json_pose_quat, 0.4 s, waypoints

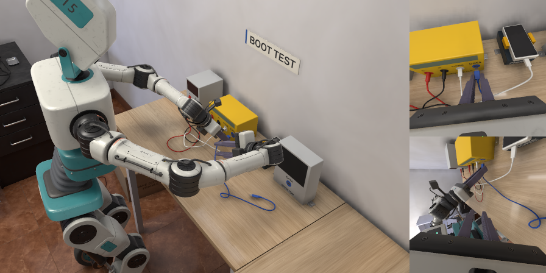R 458 -261 157, -25 84 -48, -11 -52 -85, 24. L 570 -101 44, 58 7 -81, 13 -99 0, 15. Base. Camera -68 -1217 1109, 34 69 -63, 90 -44 0
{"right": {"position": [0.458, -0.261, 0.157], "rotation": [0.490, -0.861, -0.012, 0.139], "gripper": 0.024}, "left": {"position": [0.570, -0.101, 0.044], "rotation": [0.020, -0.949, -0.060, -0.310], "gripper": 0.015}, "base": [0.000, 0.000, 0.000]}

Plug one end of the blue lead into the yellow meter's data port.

{"right": {"rotation": [0.489, -0.861, -0.014, 0.140]}, "left": {"position": [0.573, -0.101, 0.044], "rotation": [0.018, -0.949, -0.060, -0.310], "gripper": 0.000}, "base": [-0.001, 0.000, 0.000]}
